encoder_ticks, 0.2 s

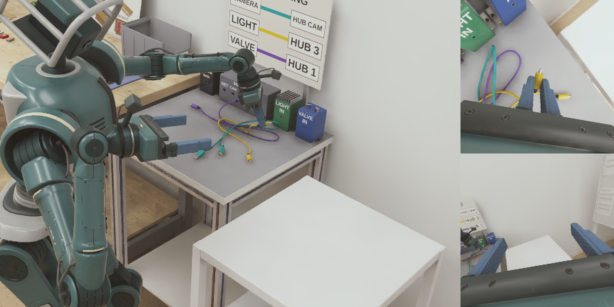R joints 36 44 31 141 -100 86 11, 376 -271 427, 86 50 -7, 50 -86 8, 110. L joints 43 61 -32 95 64 -85 18, 526 411 92, 36 -2 -93, -3 -100 1, 12. Torso joints 401. Base. Camera 489 -1444 1100, -3 85 -52, 100 7 6
2456,2546,2403,3652,909,3032,2177,110,2537,2743,1688,3124,2774,1076,2247,12,401,0,0,2048

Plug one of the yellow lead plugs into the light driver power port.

2456,2546,2403,3653,908,3032,2177,110,2553,2714,1682,3106,2669,1023,2500,0,401,0,0,2048
